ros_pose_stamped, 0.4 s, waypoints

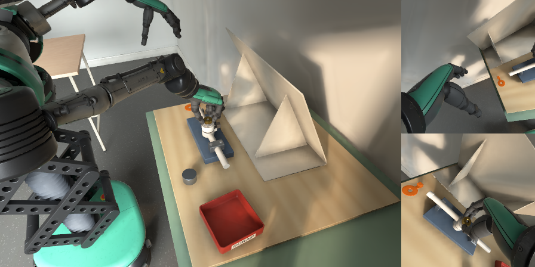R 518 -298 95, -1 -1 -100, 100 1 -1, 18, tips 16 32 124, 24 65 125, 7 66 125, -10 42 57, -21 41 52. L 496 -42 261, 0 0 -100, -100 0 0, 96, tips 15 12 123, 21 -106 124, 4 -106 125, -13 -107 122, -28 -104 102. Camera 268 -786 533, 31 67 -67, 89 -46 -5
right_pose: {position: {x: 0.5176, y: -0.2981, z: 0.0950}, orientation: {x: -0.702, y: -0.712, z: 0.005, w: 0.000}}
right_gripper: {position: 0.0183}
right_thumb: {thumb_x: 0.0155, thumb_y: 0.0324, thumb_z: 0.1236}
right_index: {index_x: 0.0235, index_y: 0.0654, index_z: 0.1250}
right_middle: {middle_x: 0.0066, middle_y: 0.0661, middle_z: 0.1253}
right_ring: {ring_x: -0.0098, ring_y: 0.0415, ring_z: 0.0570}
right_little: {little_x: -0.0214, little_y: 0.0405, little_z: 0.0516}
left_pose: {position: {x: 0.4955, y: -0.0419, z: 0.2612}, orientation: {x: 0.707, y: -0.707, z: -0.001, w: 0.000}}
left_gripper: {position: 0.0960}
left_thumb: {thumb_x: 0.0151, thumb_y: 0.0120, thumb_z: 0.1231}
left_index: {index_x: 0.0211, index_y: -0.1057, index_z: 0.1242}
left_middle: {middle_x: 0.0040, middle_y: -0.1062, middle_z: 0.1253}
left_ring: {ring_x: -0.0125, ring_y: -0.1069, ring_z: 0.1216}
left_little: {little_x: -0.0281, little_y: -0.1044, little_z: 0.1022}

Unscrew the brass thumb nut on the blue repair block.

right_pose: {position: {x: 0.5167, y: -0.2992, z: 0.0946}, orientation: {x: -0.439, y: -0.898, z: 0.002, w: 0.004}}
right_gripper: {position: 0.0035}
right_thumb: {thumb_x: 0.0161, thumb_y: 0.0435, thumb_z: 0.1206}
right_index: {index_x: 0.0227, index_y: 0.0601, index_z: 0.1237}
right_middle: {middle_x: 0.0065, middle_y: 0.0583, middle_z: 0.1227}
right_ring: {ring_x: -0.0105, ring_y: 0.0422, ring_z: 0.0565}
right_little: {little_x: -0.0215, little_y: 0.0418, little_z: 0.0503}
left_pose: {position: {x: 0.4954, y: -0.0409, z: 0.2611}, orientation: {x: 0.708, y: -0.707, z: -0.001, w: 0.000}}
